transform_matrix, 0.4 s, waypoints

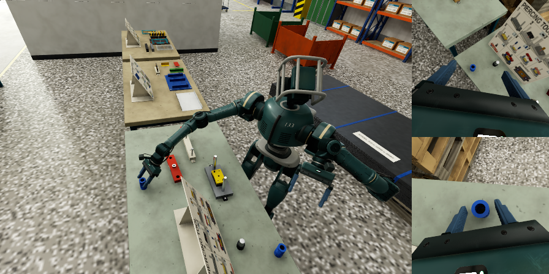R 739 -390 61, 63 -11 -77, -18 -98 0, 62. L 443 303 343, 66 12 -75, 18 -98 0, 104. Base. Camera 1081 326 1024, -58 -49 -65, -69 73 6
right matrix: 0.753 -0.182 0.633 0.739 -0.142 -0.983 -0.114 -0.390 0.643 -0.004 -0.766 0.061; gripper: 0.062
left matrix: 0.734 0.180 0.655 0.443 0.136 -0.984 0.117 0.303 0.666 0.003 -0.746 0.343; gripper: 0.104
base: 0.000 0.000 0.000

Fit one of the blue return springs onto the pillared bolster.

right matrix: 0.753 -0.183 0.632 0.739 -0.142 -0.983 -0.114 -0.390 0.642 -0.004 -0.766 0.061; gripper: 0.017
left matrix: 0.733 0.180 0.655 0.442 0.136 -0.984 0.117 0.303 0.666 0.003 -0.746 0.343
